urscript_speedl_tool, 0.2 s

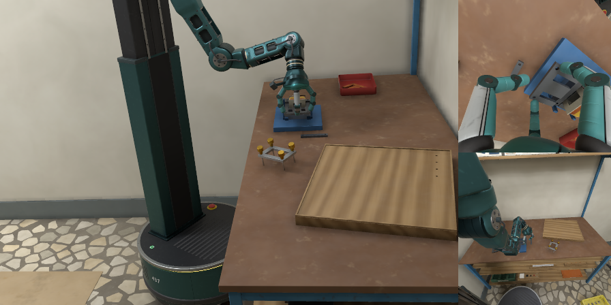R 176 685 1781, 0 100 3, 8 -3 100, 71, tips 0 -19 145, 49 28 153, -49 28 152. Base. Camera 774, -4 42 91, 99 10 0

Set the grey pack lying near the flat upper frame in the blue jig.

speedl(in_tool([-0.006, 0.028, 0.008, 0.00, 0.00, -0.03]), a=5)
rq_move(158)
set_thumb([0.000, 0.000, 0.000])
set_index([0.000, 0.000, 0.000])
set_middle([0.000, 0.000, 0.000])
set_base([0.000, 0.000, 0.00])
